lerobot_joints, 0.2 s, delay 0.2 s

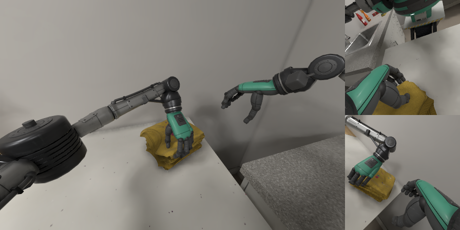R joints 109 74 -85 107 103 -54 -3, 546 -232 1045, 13 18 -98, 78 58 21, 70, tips 15 4 125, 21 89 125, 4 89 125, -13 89 122, -27 90 109. L joints 94 5 -78 54 109 -105 -86, 500 -16 919, 0 20 -98, 80 59 11, 34, tips 15 -23 124, 21 -72 125, 5 -73 125, -12 -70 121, -28 -73 110. Torso joints 202. Base. Head -2 22. Camera 172 -3 1271, 85 -3 -53, -3 -100 1
{"right_j1.pos": 109.2, "right_j2.pos": 74.0, "right_j3.pos": -84.5, "right_j4.pos": 107.2, "right_j5.pos": 103.1, "right_j6.pos": -53.9, "right_j7.pos": -3.0, "right_grip.pos": 73, "right_thumb_x.pos": 14.7, "right_thumb_y.pos": 4.1, "right_thumb_z.pos": 124.6, "right_index_x.pos": 21.4, "right_index_y.pos": 89.3, "right_index_z.pos": 125.4, "right_middle_x.pos": 3.7, "right_middle_y.pos": 88.8, "right_middle_z.pos": 125.4, "right_ring_x.pos": -12.8, "right_ring_y.pos": 89.4, "right_ring_z.pos": 121.9, "right_little_x.pos": -27.3, "right_little_y.pos": 90.3, "right_little_z.pos": 108.8, "left_j1.pos": 94.0, "left_j2.pos": 5.2, "left_j3.pos": -77.5, "left_j4.pos": 54.4, "left_j5.pos": 108.8, "left_j6.pos": -105.4, "left_j7.pos": -86.3, "left_grip.pos": 36, "left_thumb_x.pos": 15.2, "left_thumb_y.pos": -23.3, "left_thumb_z.pos": 124.2, "left_index_x.pos": 21.1, "left_index_y.pos": -71.9, "left_index_z.pos": 125.2, "left_middle_x.pos": 4.5, "left_middle_y.pos": -73.1, "left_middle_z.pos": 125.1, "left_ring_x.pos": -12.5, "left_ring_y.pos": -70.4, "left_ring_z.pos": 121.4, "left_little_x.pos": -28.1, "left_little_y.pos": -72.7, "left_little_z.pos": 109.5, "t1.pos": 202.3, "forward.pos": 0.0, "left.pos": 0.0, "turn_left.pos": 0.0, "pan.pos": -1.9, "tilt.pos": 22.0}

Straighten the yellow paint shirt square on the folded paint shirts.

{"right_j1.pos": 109.2, "right_j2.pos": 74.0, "right_j3.pos": -84.5, "right_j4.pos": 107.2, "right_j5.pos": 103.0, "right_j6.pos": -54.0, "right_j7.pos": -3.0, "right_grip.pos": 73, "right_thumb_x.pos": 14.7, "right_thumb_y.pos": 4.1, "right_thumb_z.pos": 124.6, "right_index_x.pos": 21.3, "right_index_y.pos": 89.5, "right_index_z.pos": 125.4, "right_middle_x.pos": 3.7, "right_middle_y.pos": 89.0, "right_middle_z.pos": 125.5, "right_ring_x.pos": -12.7, "right_ring_y.pos": 89.6, "right_ring_z.pos": 121.9, "right_little_x.pos": -27.6, "right_little_y.pos": 91.2, "right_little_z.pos": 108.3, "left_j1.pos": 94.6, "left_j2.pos": 5.2, "left_j3.pos": -78.2, "left_j4.pos": 54.7, "left_j5.pos": 107.5, "left_j6.pos": -105.4, "left_j7.pos": -86.1, "left_grip.pos": 2, "left_thumb_x.pos": 17.2, "left_thumb_y.pos": -44.8, "left_thumb_z.pos": 118.9, "left_index_x.pos": 20.5, "left_index_y.pos": -59.1, "left_index_z.pos": 122.9, "left_middle_x.pos": 4.5, "left_middle_y.pos": -64.6, "left_middle_z.pos": 123.3, "left_ring_x.pos": -12.5, "left_ring_y.pos": -64.9, "left_ring_z.pos": 121.4, "left_little_x.pos": -27.1, "left_little_y.pos": -66.7, "left_little_z.pos": 109.5, "t1.pos": 202.3, "forward.pos": 0.1, "left.pos": 0.0, "turn_left.pos": 0.0, "pan.pos": -2.0, "tilt.pos": 22.1}
